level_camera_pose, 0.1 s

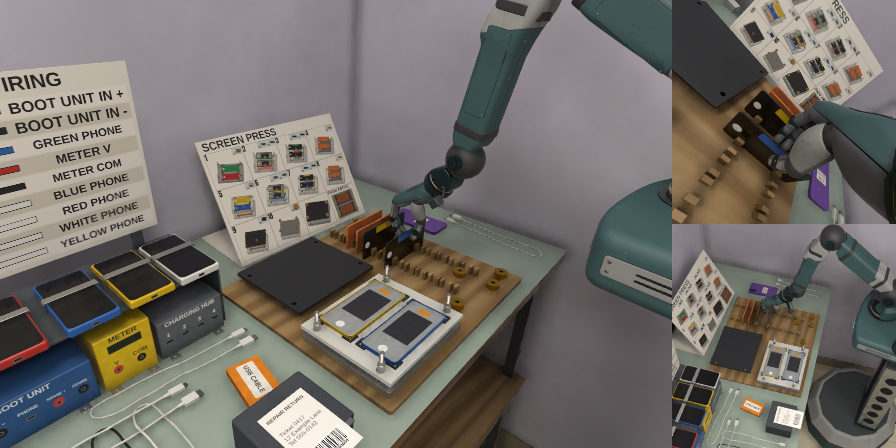R 170 487 901, 4 100 6, -74 -1 68, 18, tips 15 30 124, 24 64 126, 6 63 125. Base. Camera 563, 0 46 89, 100 -1 0
R542622475504600506426499568018t500500500i500500500m500500500 B500500500

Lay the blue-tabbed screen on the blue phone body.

R542622475504600506426499568010t500504500i500494500m500495500
